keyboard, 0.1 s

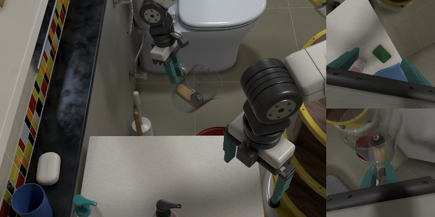R -22 1043 900, 18 98 -11, -49 0 -87, 22. L 129 781 412, 0 100 0, 68 0 -73, 110. Camera 1892, -5 80 60, 100 6 0

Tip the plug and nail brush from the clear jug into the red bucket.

R> a1 f24 w5 i1 q3 j2 x22
